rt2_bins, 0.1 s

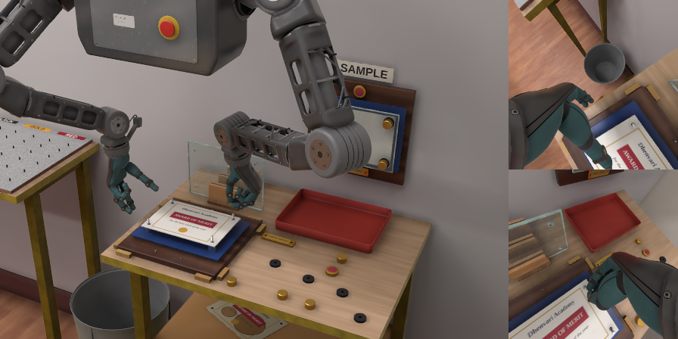R 135 -86 116, -10 50 -86, 42 -76 -49, 0, tips 16 43 121, 23 57 124, 6 57 123, -10 40 62. L 88 154 85, 0 -71 -70, 0 -70 71, 96, tips 15 12 123, 24 -106 124, 6 -106 125, -10 -41 66. Base. Camera -1231 -764 1025, 80 36 -47, 42 -91 1

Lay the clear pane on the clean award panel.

0 135 132 133 123 123 140 213 128 128 128 128 128 128 128 128 128 128 128 128 128 131 129 126 128 128 0 128 128 128 128 128 128 128 128 128 128 128 128 128 128 128
